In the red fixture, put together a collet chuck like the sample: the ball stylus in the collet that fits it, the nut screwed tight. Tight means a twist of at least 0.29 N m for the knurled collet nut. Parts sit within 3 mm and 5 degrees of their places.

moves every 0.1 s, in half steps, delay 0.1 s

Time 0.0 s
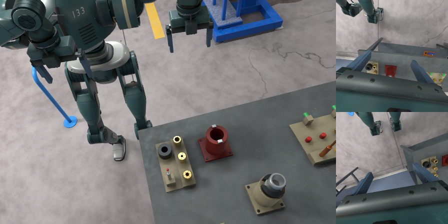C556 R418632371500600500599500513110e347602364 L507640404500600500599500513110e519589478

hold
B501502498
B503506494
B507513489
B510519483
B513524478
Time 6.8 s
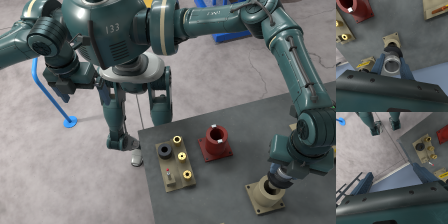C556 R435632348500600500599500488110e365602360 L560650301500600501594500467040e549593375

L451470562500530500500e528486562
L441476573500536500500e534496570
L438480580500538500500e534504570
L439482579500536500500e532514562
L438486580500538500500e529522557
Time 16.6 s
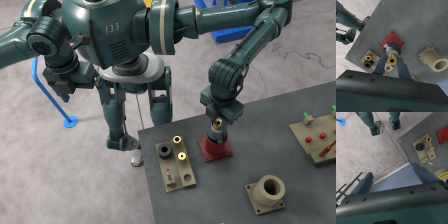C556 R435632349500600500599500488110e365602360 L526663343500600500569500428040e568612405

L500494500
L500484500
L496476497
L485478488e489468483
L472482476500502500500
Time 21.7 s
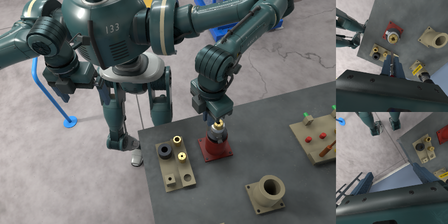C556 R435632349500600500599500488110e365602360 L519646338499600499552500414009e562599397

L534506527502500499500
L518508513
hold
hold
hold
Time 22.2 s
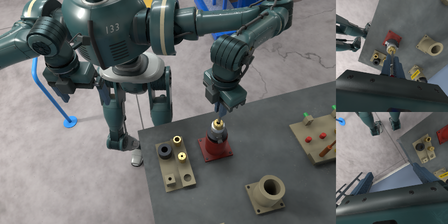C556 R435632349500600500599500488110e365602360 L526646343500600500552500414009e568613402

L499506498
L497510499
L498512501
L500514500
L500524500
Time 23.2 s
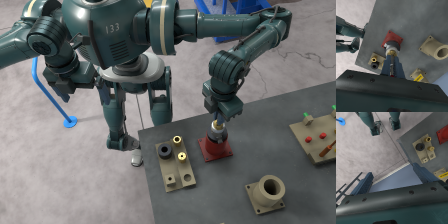C556 R435632349500600500599500488110e365602360 L526658343500600500552500414009e569621401

L500510500
L500504500
hold
hold
L499504498502500499540
L499502498502500499540
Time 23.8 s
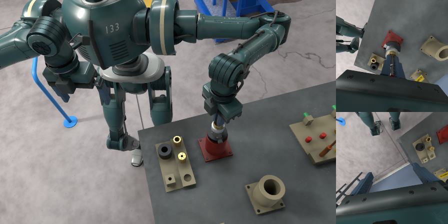C556 R435632349500600500599500488110e365602360 L526659343500600500552500414009e569625401

L500498500500500500540
L498494501500500500540
L493490499500500500534
L481486498
L453492495500502500500
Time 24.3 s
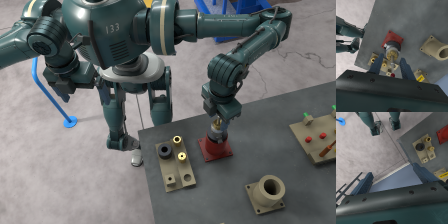C556 R435632349500600500599500488110e365602360 L525658343500600501552500414050e569620401

L424502492
L406514492501502502500
L401526491499502503500
L402540490499502503500
L408552492499504503500
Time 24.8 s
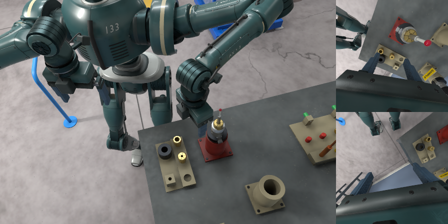C556 R435632349500600500599500488110e365602360 L505660341501600501551500414066e558593392

L417566491
L429576494499502503500
L446586496
L462588497499502503500e457522434
L478574498e479536450
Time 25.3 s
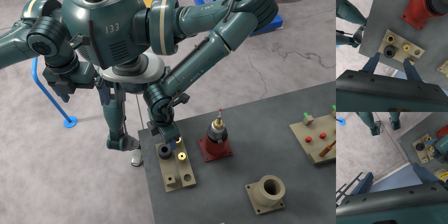C556 R435632349500600500599500488110e365602360 L485679339501600501549500413066e541586371

L490552498498502501500e498540470
L497528499
hold
hold
hold
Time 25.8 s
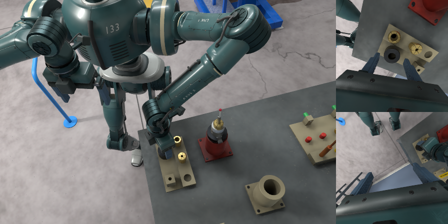C556 R435632349500600500599500488110e365602360 L482691339500600500547500412066e538593363

L500514500
L500526500
L499530498
L499528498
L500518500
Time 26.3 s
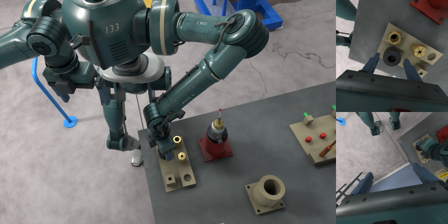C556 R435632349500600500599500488110e365602360 L481697339500600500548500412066e536595360

hold
L501500502501500502500
hold
L500500500
L500500500500500500471
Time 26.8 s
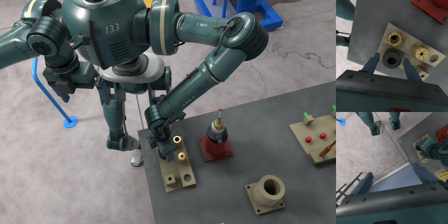C556 R435632349500600500599500488110e365602360 L482698339499600500547501412066e536595360

hold
L500500500
hold
hold
hold
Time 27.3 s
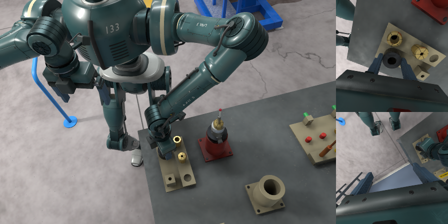C556 R435632349500600500599500488110e365602360 L482698339500600500547500412049e536595360

L500496500
L500478500500498500500
L500454500500490500500
L502432499499464498500
L502418499499440498500
L503412501500428500500
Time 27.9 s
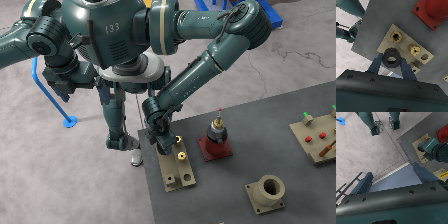C556 R435632349500600500599500488110e365602360 L482684338500600500568500427049e539589367

L505414502500426500500
L507414501502426499500
L509414500502428499500
L509414500500426500500
L512416501500426500500
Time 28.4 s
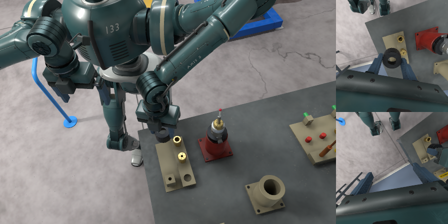C556 R435632349500600500599500488110e365602360 L484662339500600500598500481049e541581377

L516414501499426498500e515488537
L519414502499426498500e518494534
L526418502500426500500
L529420503500426500500
L536422504500426500500e514498536
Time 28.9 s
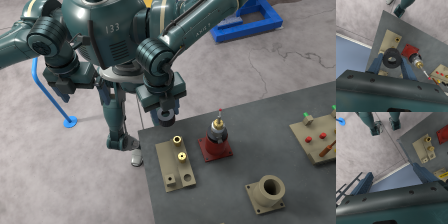C556 R435632348500600500599500488110e365602360 L489640339500600500587500549049e544576389

L547428503499426498500e519506533
L561442504500426500500
L572456508500426500500
L577480510499426498500
L581504508501426497500
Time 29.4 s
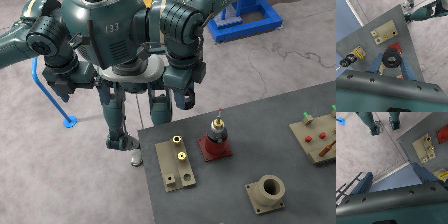C556 R435632349500600500599500488110e365602360 L504624341499600500535500594049e549576400

L581526508502426499500e522516543
L573540507500430500500
L560548507499442498500
L546550506499456498500
L526548502499476498500
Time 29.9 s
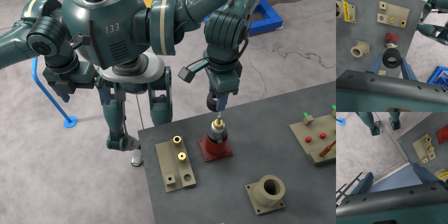C556 R435632349500600500599500488110e365602360 L524634343500600500470500596049e556583411

L509548500
L500556500
L500562500500500500500
L500556500
L500544500
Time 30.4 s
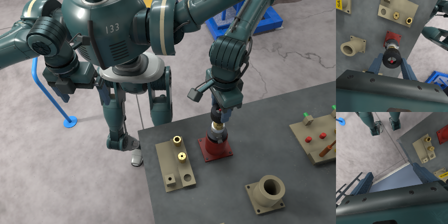C556 R435632349500600500599500488110e365602360 L526648344501600500467500594049e559587411

L498526501
hold
hold
hold
L502510499
L502520499
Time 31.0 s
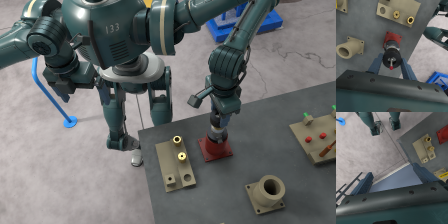C556 R435632349500600500599500488110e365602360 L526653344500600500467500594049e560589410

L502524499
L500522500
L500520500
L500516500
L500512500
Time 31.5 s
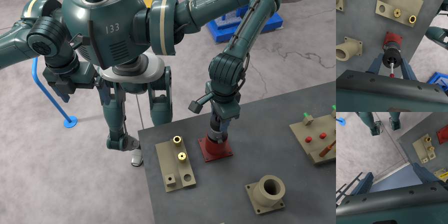C556 R435632349500600500599500488110e365602360 L526659343501600500467500594049e561591408

L500508500500502500500
L500502500500506500500
L500500500500518500500
L500500500500546500500
L500500500500574500500
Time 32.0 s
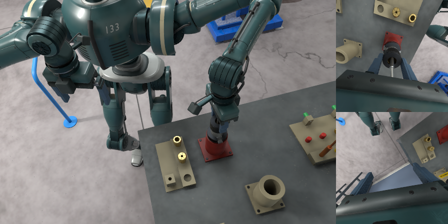C556 R435632349500600500599500488110e365602360 L526661343501600500477500597049e562593408

L502500499500598500500
L501500497500610500500
L501500497500616500500
L501500497501616502500
L499500498503620501500
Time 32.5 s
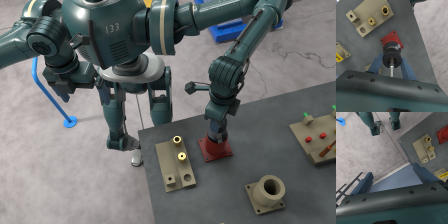C556 R435632349500600500599500488110e365602360 L526661343500600500558500581049e566602407

L499500498500620500500e507530492
L499500498500618500500
L499500498500616500500
L499500498500618500500
L499500498501618502500e501504497
